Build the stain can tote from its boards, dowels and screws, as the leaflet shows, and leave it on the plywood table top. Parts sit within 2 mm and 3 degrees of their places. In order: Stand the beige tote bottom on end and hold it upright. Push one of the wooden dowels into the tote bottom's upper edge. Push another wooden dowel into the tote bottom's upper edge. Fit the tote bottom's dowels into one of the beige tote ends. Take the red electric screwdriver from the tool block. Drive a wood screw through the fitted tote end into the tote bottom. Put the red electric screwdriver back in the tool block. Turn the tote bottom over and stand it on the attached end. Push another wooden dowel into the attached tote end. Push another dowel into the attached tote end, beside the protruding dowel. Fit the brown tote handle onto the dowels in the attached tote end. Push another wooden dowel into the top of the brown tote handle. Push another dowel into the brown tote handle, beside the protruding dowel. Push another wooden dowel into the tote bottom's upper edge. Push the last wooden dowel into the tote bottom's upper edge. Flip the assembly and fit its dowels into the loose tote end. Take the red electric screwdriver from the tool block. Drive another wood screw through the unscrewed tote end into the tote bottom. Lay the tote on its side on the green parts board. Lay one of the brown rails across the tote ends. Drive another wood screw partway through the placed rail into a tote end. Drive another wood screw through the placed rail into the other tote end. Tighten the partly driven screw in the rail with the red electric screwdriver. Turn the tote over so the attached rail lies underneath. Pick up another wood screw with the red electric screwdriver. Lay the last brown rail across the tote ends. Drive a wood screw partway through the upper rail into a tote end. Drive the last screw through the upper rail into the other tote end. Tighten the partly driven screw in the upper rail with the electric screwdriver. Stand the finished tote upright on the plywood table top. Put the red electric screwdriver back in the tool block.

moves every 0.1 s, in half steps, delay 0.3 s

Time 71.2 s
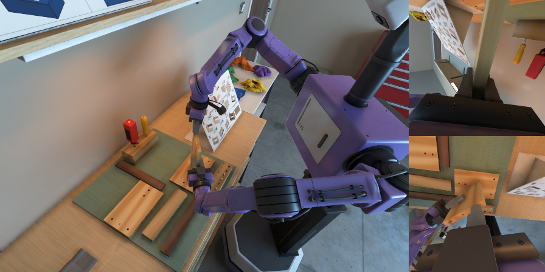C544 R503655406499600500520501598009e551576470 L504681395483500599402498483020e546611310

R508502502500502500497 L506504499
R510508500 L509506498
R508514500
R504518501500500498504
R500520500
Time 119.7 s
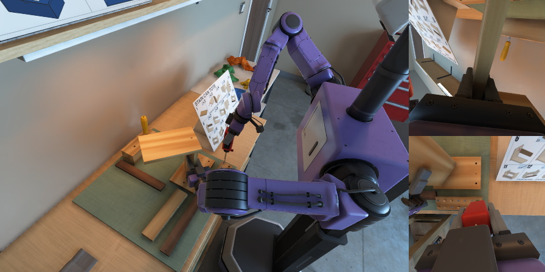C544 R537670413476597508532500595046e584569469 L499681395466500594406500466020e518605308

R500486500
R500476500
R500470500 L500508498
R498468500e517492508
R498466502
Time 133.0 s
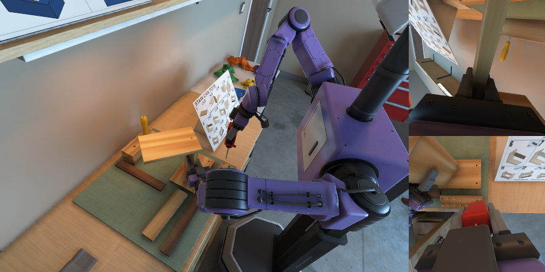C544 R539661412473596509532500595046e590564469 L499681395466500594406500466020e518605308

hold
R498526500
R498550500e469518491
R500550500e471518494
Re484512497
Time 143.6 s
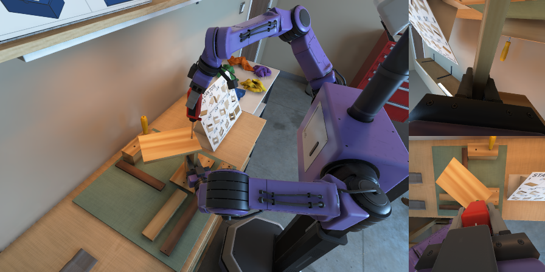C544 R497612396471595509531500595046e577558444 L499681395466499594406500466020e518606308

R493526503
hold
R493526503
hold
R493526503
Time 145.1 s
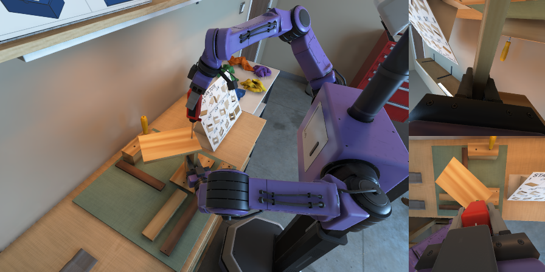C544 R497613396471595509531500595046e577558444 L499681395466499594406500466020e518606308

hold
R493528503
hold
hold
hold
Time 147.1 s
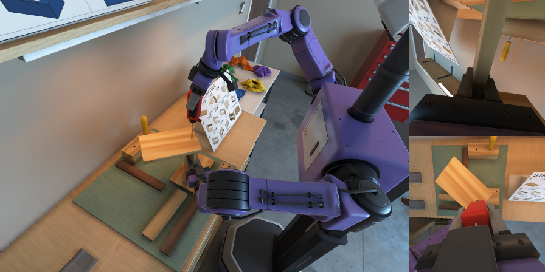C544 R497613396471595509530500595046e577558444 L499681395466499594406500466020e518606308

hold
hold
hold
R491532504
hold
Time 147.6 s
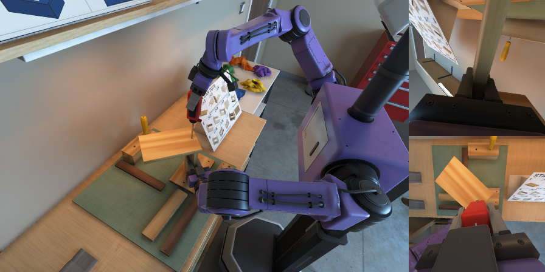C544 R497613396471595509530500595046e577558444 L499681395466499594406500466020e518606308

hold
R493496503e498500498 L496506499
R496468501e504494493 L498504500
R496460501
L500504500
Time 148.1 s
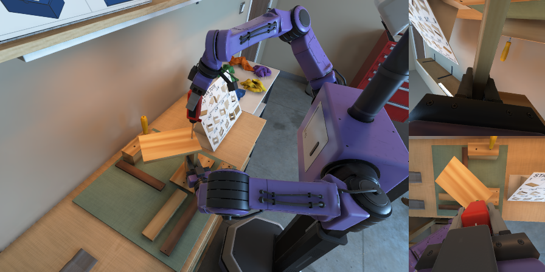C544 R497613396471595509530500595046e577558444 L499681395467499594406500467020e518606308

hold
hold
hold
hold
hold
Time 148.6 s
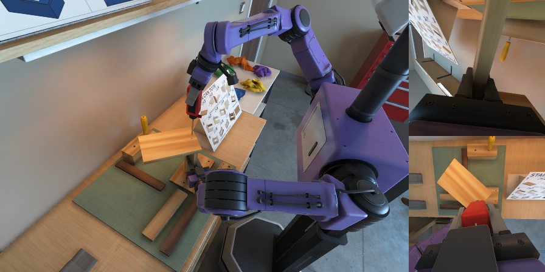C544 R497609396472596509532500595046e578557443 L499681395466499594406500466020e518606308

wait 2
L496502501
L480490506
L461474512
L437454519
L427442523
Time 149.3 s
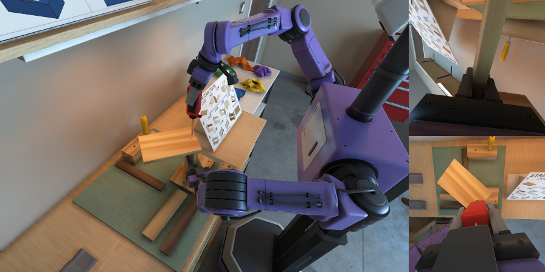C544 R496609396472596509532500595046e578557443 L498681395466500594406501466020e518606308

L432442522
L445450519
L465468511
L483482504
hold
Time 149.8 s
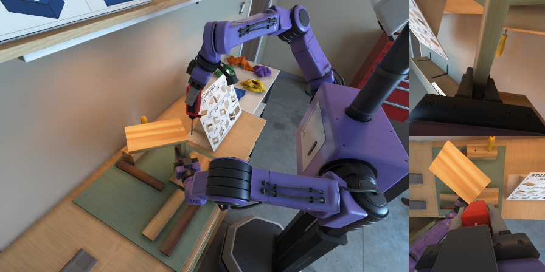C544 R496609396472596509532500595046e578557443 L485672399466501594406501466020e518599310

hold
hold
hold
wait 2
L502500500
hold
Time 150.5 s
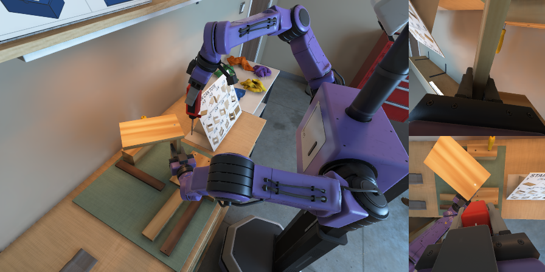C544 R496609396472596509532500595046e578557443 L482670400466500594406500466020e519596311

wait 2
B500500501
B500500507
B500500519
B500500534
R501498494 L501496494 B500500547
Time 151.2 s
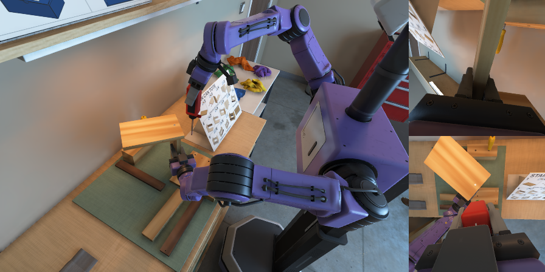C544 R496609396472596509531500595046e578557443 L482670400465500594406500465020e519597311

B500500558
R502496492 L502496492 B500500568
B500500575
B500500579
R504496499 B500500580
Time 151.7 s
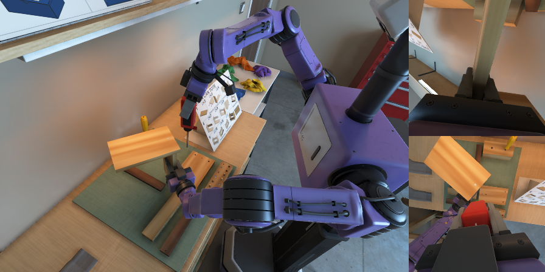C544 R492609377471596505517500599046e568557436 L477670378452500588412500452020e526596298

B500500578
B500500574
B500500568
B500500559
B500500547
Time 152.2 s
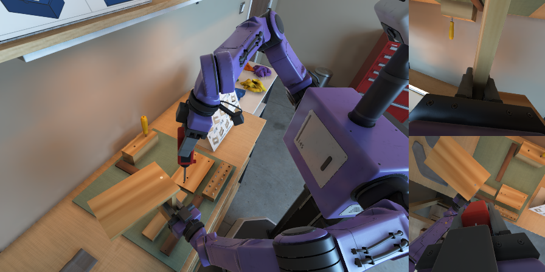C544 R492609339471596497489500599046e549557417 L478670336430500571429500430020e546596273

B500500534
R501498506 L499498506 B500500520
hold
R500498508 L498498508
R501496506
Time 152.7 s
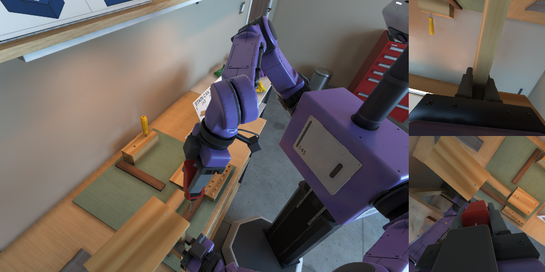C544 R498609316472596492472500596046e539557401 L485670311418500558442501418020e565596260

L502496502
hold
hold
hold
hold
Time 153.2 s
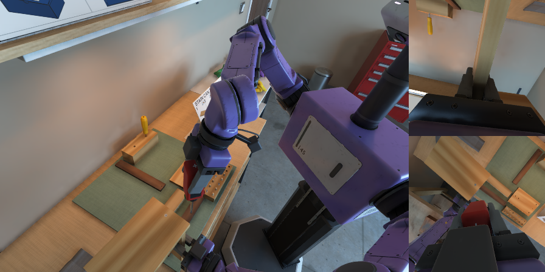C544 R498609316472596492471500596046e539557401 L484670311418500557443500418020e566597259

R486504528500508500500 L502496502511500494500
R470514555500516500500 L502494502526500485500
R451522584500524500500e488504557 L501490504535500479500
R441526600500524500500 L500484508537500479500
R435530609500522500500 L501480513535500479500
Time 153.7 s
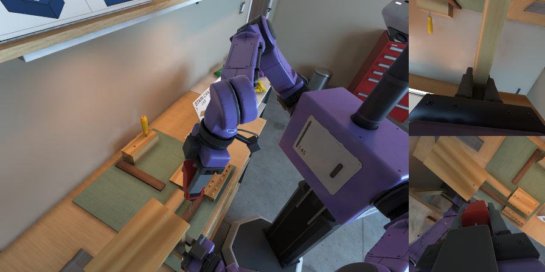C544 R497609318472596493474500596046e539557401 L484670311418500557443505418020e566597259

R433532610500520500500e487514571 L501478515537500479500
R435532609500520500500e487518569 L503476515537500479500
R435532609500520500500e488522565 L501474516537500479500
R436530607500520500500e491524561 L502472519537500479500
R435530609502520500500e492526558 L502472521537502479500
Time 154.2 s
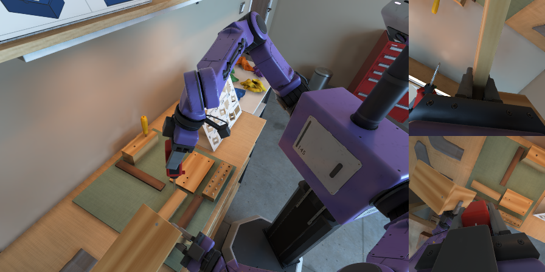C544 R483616339471596497490500599046e536559415 L484667313418498557447538424020e566596259

R435530609502520500500 L503474523537500479500
R435532609500520500500 L501474525537500479500
R436534607500520500500 L502474527537500479500
R435534609500518500500e492532545 L502476529537500479500
R436534607500518500500e491536541 L503476531537502479500
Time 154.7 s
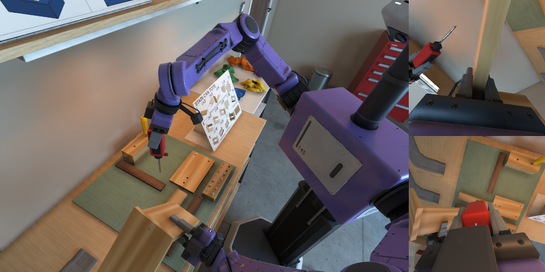C544 R468624363471596502505500600046e534564429 L484662317417496556457567440020e567594258

R435534609500518500500e492536537 L503478531538500477500
R436536607502520502500e492534529 L505480534538502477500
R438534607502520502500e491534525 L503482533538500477500
R438536605502520502500 L505484536537500479500
R438538605500520500500 L506486538537500479500
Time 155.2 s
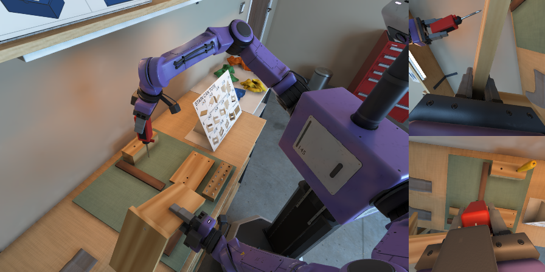C544 R454632386472596505519500598046e532571438 L484657324416495555471589464020e567593259

R436542605500520500500 L506486540537500479500
R437546603500520500500 L506488540537502479500
R440550599500520502500e477546495 L505490542538500477500
R445558592502522502500e474552488 L505494542538500477500
R458566569502518502500 L507494544538500477500
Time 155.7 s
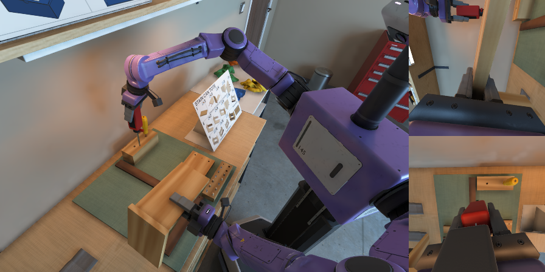C544 R439641409473596510534500594046e529579442 L485655332415494553489599492020e566593260

R474568544502514502500 L508496547537500479500
R490546518500508502500 L508498547538500477500
R499520504 L508500549538500477500
R503500497 L509500551540502478500
L511504552539500480500
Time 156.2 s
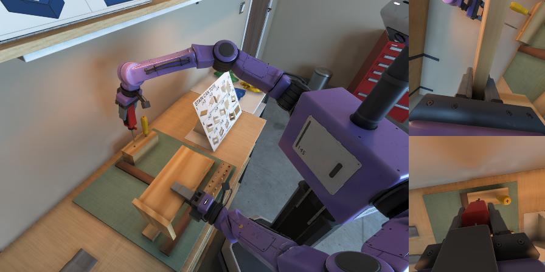C544 R429656426475596514546500589046e524589439 L485654341414495551507597521020e564596262

L509508553538500477500
L509510555538500477500
L510512557538500477500
L512514558538500477500
L512514558538500477500
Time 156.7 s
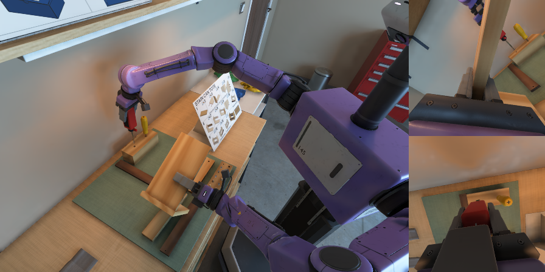C544 R429657426474596514547500588046e524590439 L487656353414495550524584549020e561603267

L512516560540500478500
L512522560540500478500
L514526560540500476500
L514530560538500476500
L514534560538500476500
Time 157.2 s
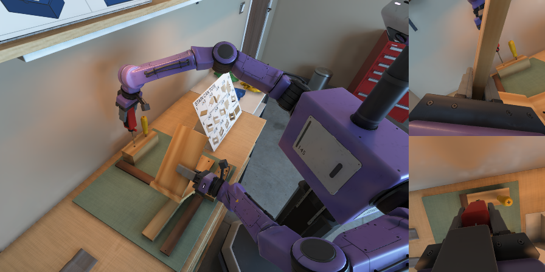C544 R429657426474596513547500588046e524590439 L488660366413496549537561570020e558612273

L515540561538502477500
L514550558540502478500
L513566554540500476500
L511580545538500476500
L512584531531500480500
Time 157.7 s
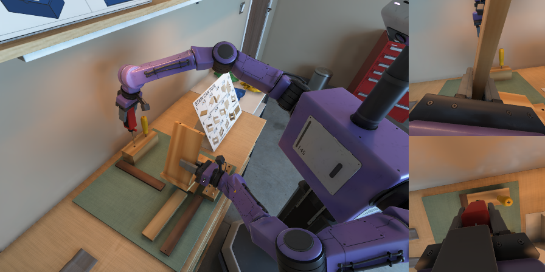C544 R429657426474596513547500588046e524590439 L490668379412498548545530584020e557624282

L509580516521502486500
L507568506
L504556501
L504534499
hold
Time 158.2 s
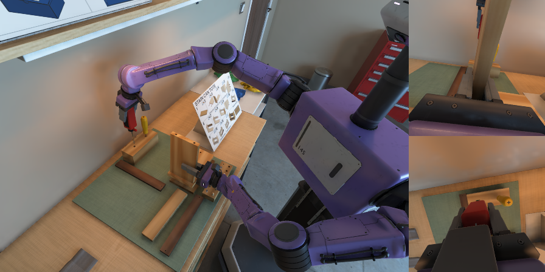C544 R429657426474596513547500588046e524590439 L492684387412499548548502588020e561638292

hold
hold
hold
R500506502500502500500
R500514502500504500500 L504506499
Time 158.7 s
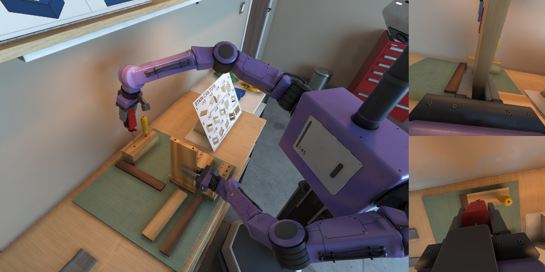C544 R429657426474596513547500588046e524590439 L492689387412500548548500588020e563642295

R500522502
R498524502
R500524500
R500524500
R500532498
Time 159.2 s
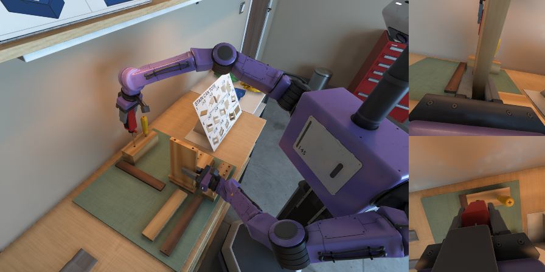C544 R429660426474596514549500587046e523591438 L492689387412500548548500588020e563642295

R500544500
R500556500
R502560500
R502552498
R502540498
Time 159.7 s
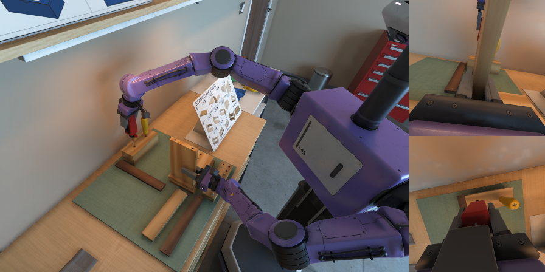C544 R429668426474596514549500587046e522594437 L492689387412500548548500588020e563642295

hold
R502508500
hold
hold
hold
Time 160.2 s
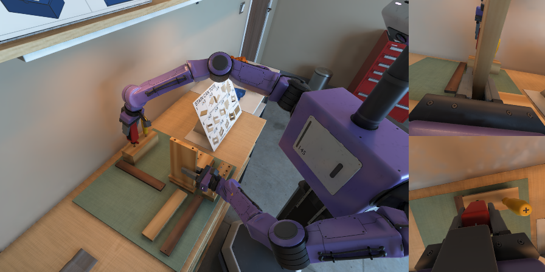C544 R429678426474596514549500587046e521598436 L492689387412500548548500588020e563642295

hold
hold
R502496500
hold
hold
hold
R502500500500500500520 L504508499500500500520
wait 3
R502496498e501502506 L504500499
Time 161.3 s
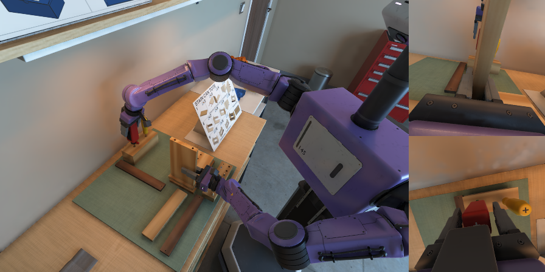C544 R429677426474596514549501587066e521598436 L492690387412500548548500588035e563642295

R510468494e507482514 L523500487
R519434490e513462523 L546500475
R526406485e522446529 L561500464
R534402483 L568498462e507504448
R562434479499498496500 L565498463498500500500
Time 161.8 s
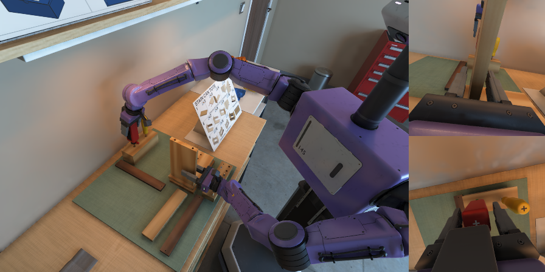C544 R430675426474596514549500587066e521598437 L494690386412500548548500588040e563642295

R593478479499494494500 L563500467492502498500
R615520478498492491500 L558502470480506498500
R625542480498492491500e550494572 L551504470468508497500
R626556478496492489500 L545502471458508495500
R626560478496492489500 L537502469456506495500
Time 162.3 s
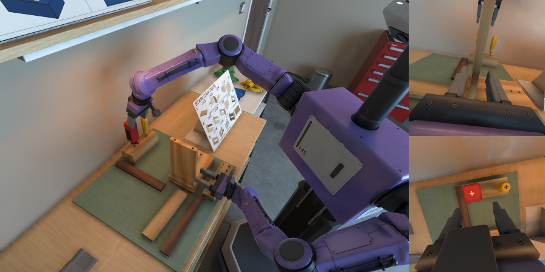C544 R442661422475596513547500588066e528586446 L508690378413502549549502587040e564642284

R622564475496490489500 L530502468455504492500
R622564473496490491500e535524546 L524504466455502492500
R621566469496490491500e528530539 L518504465455502490500
R622566467496492489500e525528534 L514506462455502488500
R619564460496492489500e516524522 L509508459456502486500
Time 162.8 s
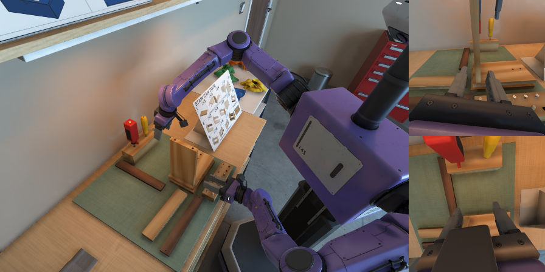C544 R468673417480598510541499591066e538586460 L517691372416521549553526581040e562633276

R618562456496490489500 L505510458456504484500
R615558449496488489500 L502512455457504482500
R612556445496488489500 L498514454459506481500
R612552438496488489500e471502473 L496516452459508481500
R609548430494488489500e461500463 L490516451460508479500
